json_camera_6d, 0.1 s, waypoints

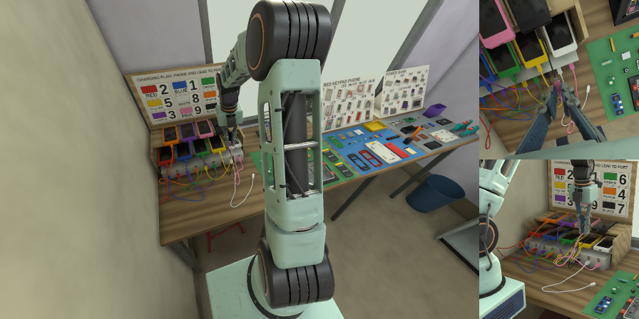R -42 -79 782, -1 62 78, 97 -17 15, 11. Base. Camera 709, 0 -68 -74
{"arm": {"position": [-0.042, -0.079, 0.782], "rotation": [-0.231, -0.764, 0.602, 0.973, -0.173, 0.154], "gripper": 0.011}, "base": [0.000, 0.000, 0.000]}

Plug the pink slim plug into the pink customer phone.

{"arm": {"position": [-0.097, -0.097, 0.812], "rotation": [-0.198, -0.772, 0.604, 0.980, -0.150, 0.130], "gripper": 0.000}, "base": [0.000, 0.000, 0.000]}
